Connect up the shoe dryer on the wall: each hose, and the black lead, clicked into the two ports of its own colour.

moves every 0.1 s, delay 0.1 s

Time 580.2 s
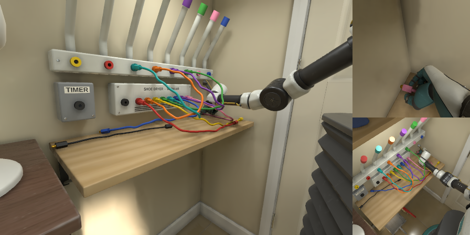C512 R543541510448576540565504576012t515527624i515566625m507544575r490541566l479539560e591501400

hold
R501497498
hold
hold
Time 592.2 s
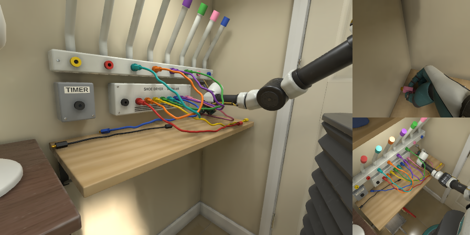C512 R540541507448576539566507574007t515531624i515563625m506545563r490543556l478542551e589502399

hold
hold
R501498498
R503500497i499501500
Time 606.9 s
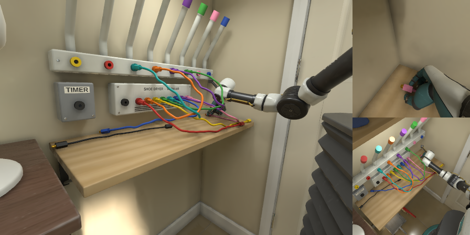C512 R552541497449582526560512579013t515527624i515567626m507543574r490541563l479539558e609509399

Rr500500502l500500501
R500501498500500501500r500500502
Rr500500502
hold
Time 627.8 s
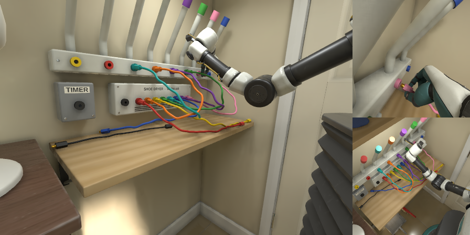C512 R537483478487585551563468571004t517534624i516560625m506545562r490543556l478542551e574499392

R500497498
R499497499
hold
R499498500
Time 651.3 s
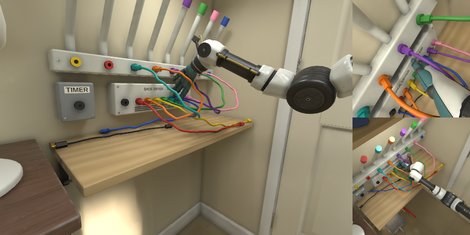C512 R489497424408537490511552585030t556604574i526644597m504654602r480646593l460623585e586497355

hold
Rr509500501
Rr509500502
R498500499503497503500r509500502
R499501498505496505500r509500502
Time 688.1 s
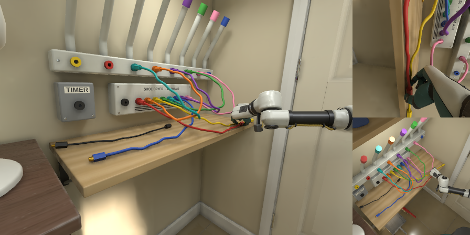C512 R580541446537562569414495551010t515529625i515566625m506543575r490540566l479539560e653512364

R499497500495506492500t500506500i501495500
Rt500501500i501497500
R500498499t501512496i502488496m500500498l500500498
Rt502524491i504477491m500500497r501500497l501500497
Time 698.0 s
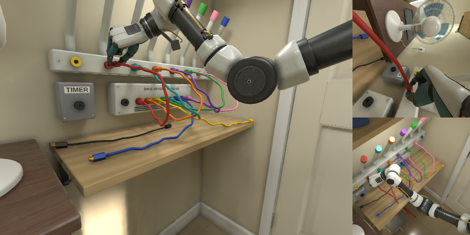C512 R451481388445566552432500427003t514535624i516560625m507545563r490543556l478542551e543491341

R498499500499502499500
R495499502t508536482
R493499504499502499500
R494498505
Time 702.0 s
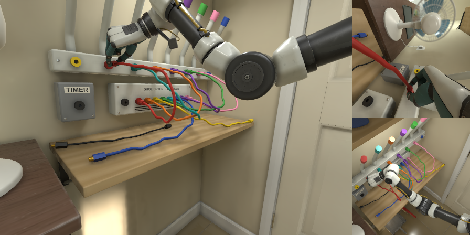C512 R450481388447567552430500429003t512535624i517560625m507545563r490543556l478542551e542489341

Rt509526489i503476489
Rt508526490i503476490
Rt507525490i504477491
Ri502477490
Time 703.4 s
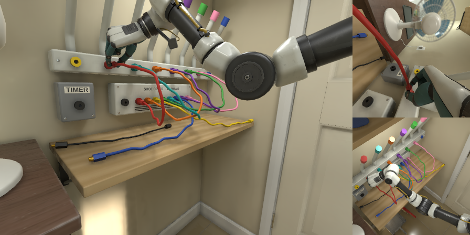C512 R450481388447567552430500429003t516534625i516560625m507545563r490543556l478542551e542489341

R497497497
R498497500
R497497502
R496498503
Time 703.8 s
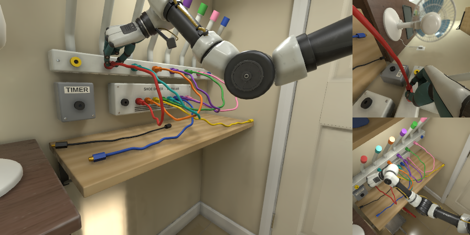C512 R449481388447567552430500429003t516535624i516560625m507545563r490543556l478542551e541488340

R497498503
hold
hold
R498499502
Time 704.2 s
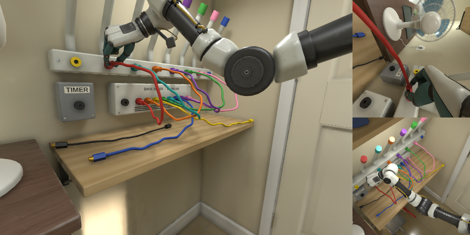C512 R448481388447567552430500429003t517535624i516560625m507545563r490543556l478542551e540487340

hold
R499499501t502527488
R501499499
R503499498t501527489i504474489
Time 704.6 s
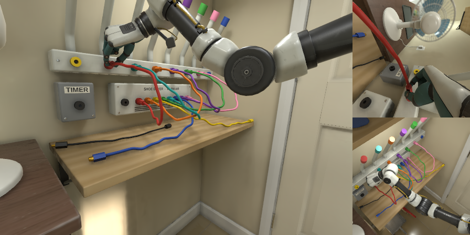C512 R448481388447567552430500429003t517535624i516560625m507545563r490543556l478542551e541488340

R504498498
hold
R503497499t504526489
R501497500
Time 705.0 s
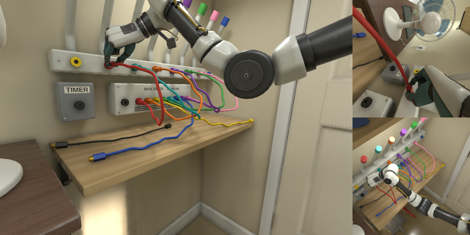C512 R449481388447567552430500429003t513535624i517560626m507545563r490543556l478542551e541489340

R499497501
R498498501t507526490i503475489
R497498502
R496498502
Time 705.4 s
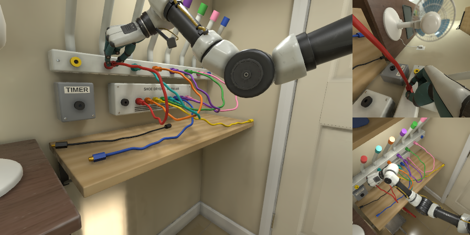C512 R449481389447567552430500429003t514535624i519560626m507545563r490543556l478542551e541488341

hold
hold
hold
hold
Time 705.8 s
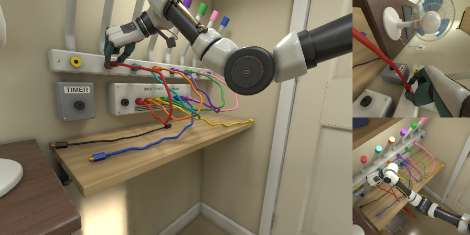C512 R449481389447567552430500429003t516534624i520560626m507545563r490543556l478542551e541487341

hold
Rt505526489i500475488
hold
R498499501
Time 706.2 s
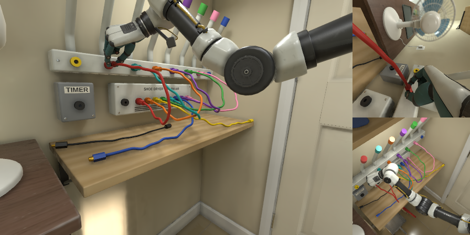C512 R448481389447567552430500429003t517534625i517560625m507545563r490543556l478542551e540487341

Ri503476490
hold
hold
hold
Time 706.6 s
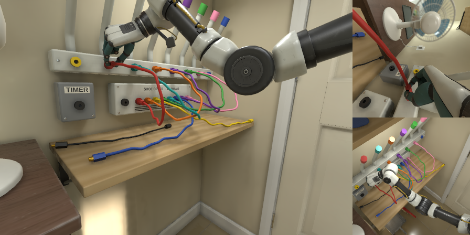C512 R448481389447567552430500429003t518534625i519560625m507545563r490543556l478542551e540487341

hold
hold
hold
hold
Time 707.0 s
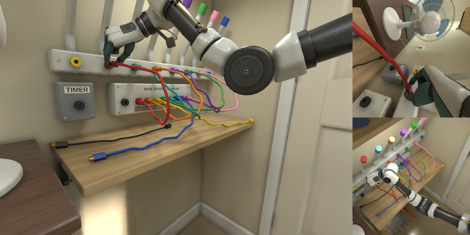C512 R448481389447567552430500429003t518534625i519560626m507545563r490543556l478542551e540487341

hold
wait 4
R501500500t503529488i501474488
R503500498i502473487
R505500498
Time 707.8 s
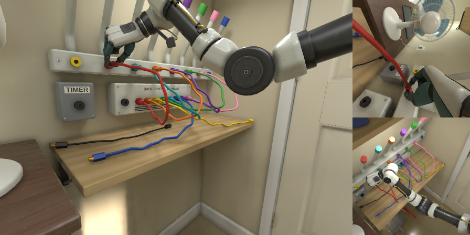C512 R449481389447567552430500429003t517534625i517560625m507545563r490543556l478542551e541488341

R505499498
Rt505530487i505474488
R502498498
hold
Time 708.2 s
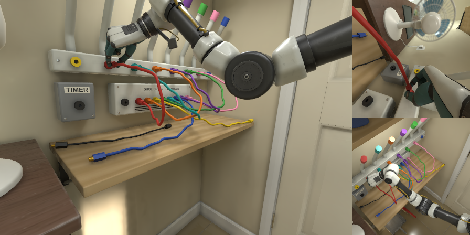C512 R450481389447567552430500429003t517534625i516560625m507545563r490543556l478542551e542489341

hold
R500498499t505532485i505472486
R499498499t505534484i506470485
R498497499
R498498500
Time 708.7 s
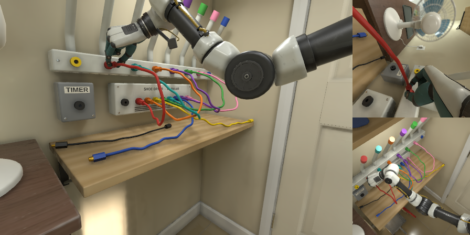C512 R449481389447567552430500429003t517534625i516559625m507545563r490543556l478542551e541489341

R497498501
R497498502
R498498502
hold
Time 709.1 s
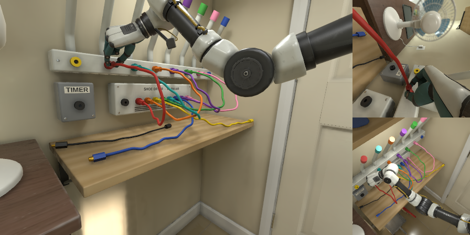C512 R448481389447567552430500429003t518534625i516560625m507545563r490543556l478542551e541487341

hold
hold
hold
R501500503502497502500t503536482i507468483
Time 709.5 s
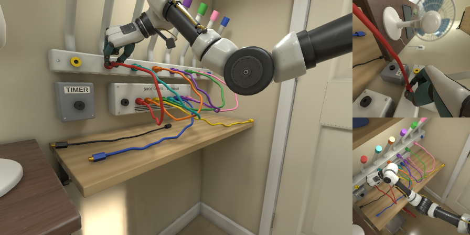C512 R448481389447567552430500429003t518534625i516560625m507545563r490543556l478542551e541487341

R501500505503494503500i507467483
R501501506503493504500
R499500506502495503500
hold
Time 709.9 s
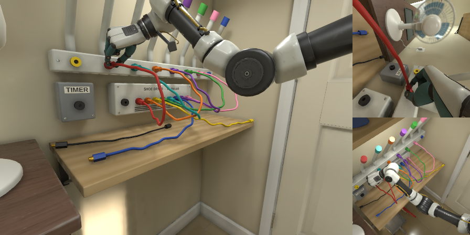C512 R448481390441564549436500423003t518535624i516560625m507545563r490543556l478542551e543488343

hold
R499498503
hold
hold
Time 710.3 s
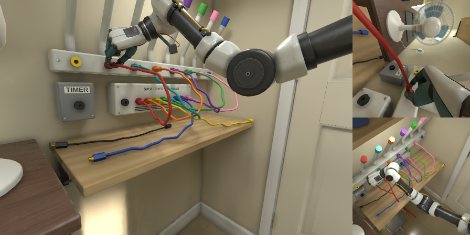C512 R448481390440564549436500423003t518535624i516560625m507545563r490543556l478542551e543488343

Rt502535482i507466482
hold
R498498504501499500500t502540478i508463478
R497497507500495499500i508461477
R496497509500493499500t502541478
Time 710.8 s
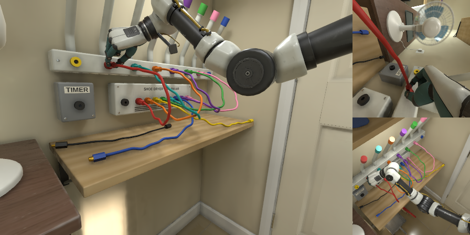C512 R448481391440564548438500421002t518535624i516560625m507545563r490543556l478542551e543486344

R495497510499494500500
R494498509500497500500t503540477
R494499508
hold
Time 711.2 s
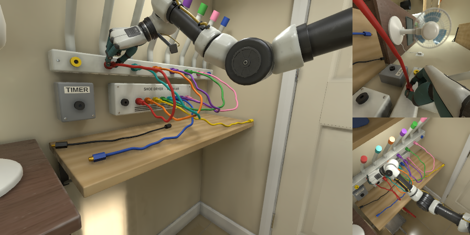C512 R448481392438565543443500418001t519538623i516563626m507545563r490543556l478542551e542482346

hold
hold
hold
hold
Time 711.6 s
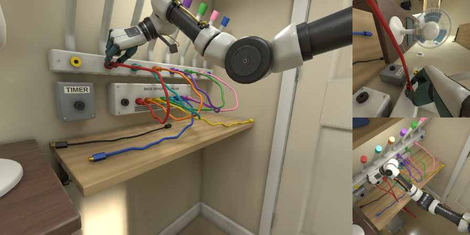C512 R448481392437565543444500417001t519538623i516563626m507545563r490543556l478542551e542481346

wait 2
R497499502t500520492i503476491
R497499500t499500500i500499500
R498499498t500498500i501502500
R499499496t500497500i501504500
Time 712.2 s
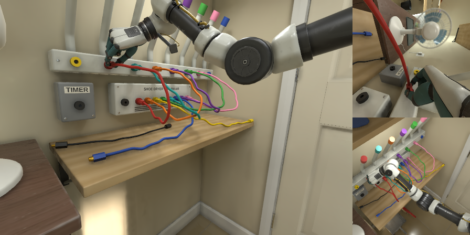C512 R447481392437565544443500418004t520536624i515565626m507545563r490543556l478542551e542482346

R500499494t498491500i500507500m500500502r500499502l500499501
R502498493t497489500m500499506r500497503l501498505
R502497495t496489500i499501499r500498506l500499503
R502496497t497496501m499500506r500499504l501499506
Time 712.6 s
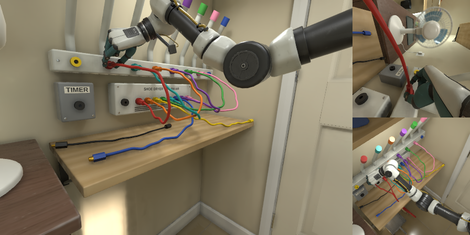C512 R447481391438565544443500418017t517525624i515570626m507544568r490540559l478540554e542484345

R503494497i500498500m499500506l501499504
R505490496t500502500m500500502r500500502
R507486494m500500502r500500502l500500502
R509484494t500501500m500500502r500500502
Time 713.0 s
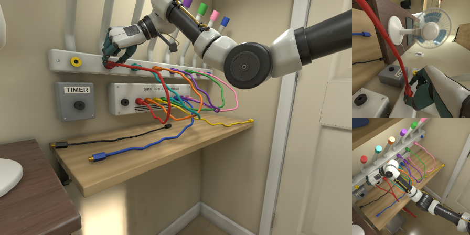C512 R448479390437565544443500418017t515525624i515569626m506544572r490540563l479539558e542484345

R511486497501500500500m500500502r500500502l500500501
R515490502502499500500m500500502r500500502
R526493508504500499500r500500502
R538494513507501498500
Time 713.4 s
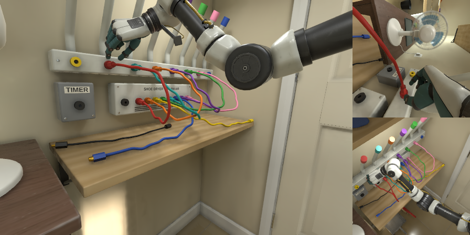C512 R452475390437564544443501418016t515525624i515569626m506544574r490540565l478539559e545485348

R548495514510504497500
R553497514513506496500
R554503514515508496500
R553509515516509496500
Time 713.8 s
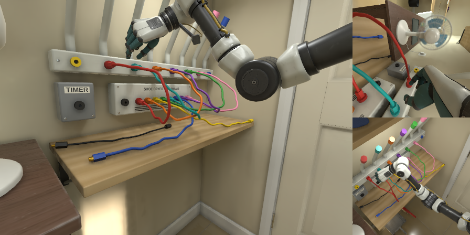C512 R473474397444558558438517423016t515525624i515569626m506544574r490540566l478539559e558494354

R549520515517509496500
R545530515518508497500
R536540515518507498500
R527547516516506499500
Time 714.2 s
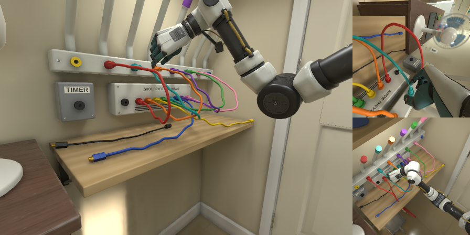C512 R488482402452548574432533434016t515525624i515569626m506544574r490540566l478539559e578505357

R515550519513506499500
R505549522510505498500
R490543520508500497500
R480535516507495496500
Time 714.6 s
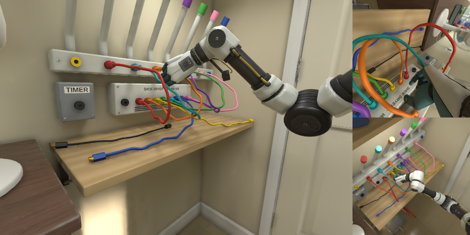C512 R494501410458536583429544445016t515525624i515569626m506544574r490540566l478539559e586513352

R476524507507491496500
R480516501507491496500
R486511497507492497500
R490508496506493498500
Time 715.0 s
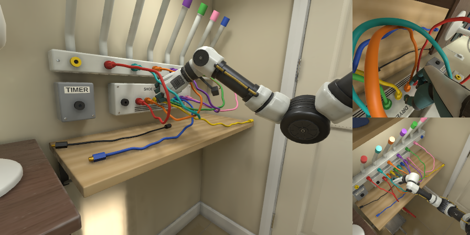C512 R486510414452531582437553443016t515525624i516568626m506544574r490540566l478539559e580515348

R492506497504494499500i499501500
R493505498503496499500i499503500
Ri499506501
R497501499i498508501
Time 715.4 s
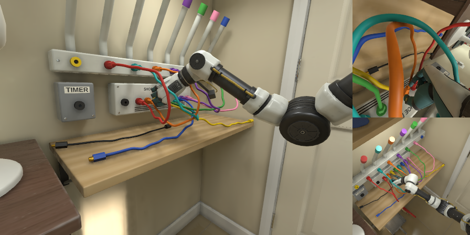C512 R483512412447528580442557442013t515525624i516562624m506544574r490540566l478539559e579515347

Ri498509502
Ri498510502
Ri498511502
Ri498512501
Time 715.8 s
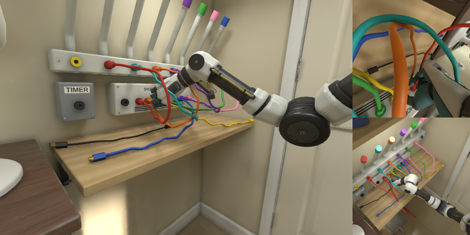C512 R483513412447528580443558442013t515525624i516564625m506544574r490540566l478539559e579515347

Ri498512501
R500496499i498513501
R503491499
R503488497i498513502
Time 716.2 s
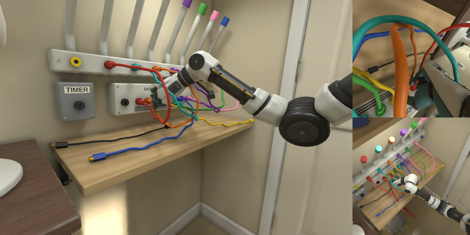C512 R484511413447528580443558442015t515525624i515567625m506544575r490540566l478539559e579515347

R499488494i497512502
R493491490
R489497489i499504500
R489503493i501493499
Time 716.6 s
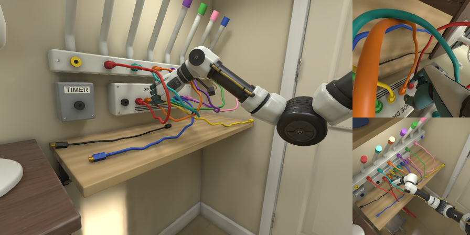C512 R481509410446528580443557442021t515525624i513578627m506544575r490540566l478539559e576515346

R492509498500500500500i502491499
R495508501
R498506501i501495500
Ri500497500
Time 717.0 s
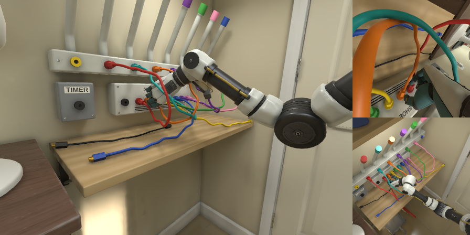C512 R479512410446528580443557441016t515525624i515570626m506544574r490540566l478539559e574516344

hold
Ri500498499
R500499500
hold
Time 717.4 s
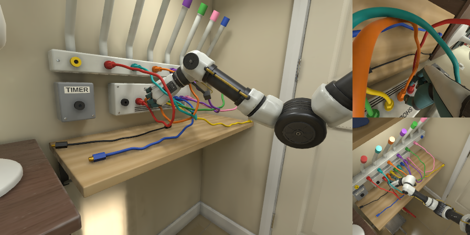C512 R479513410446528579443557441015t515525624i515567625m506544574r490540566l478539559e574516344

hold
R500501502
R500503505i501501500
R499505508
R498506509
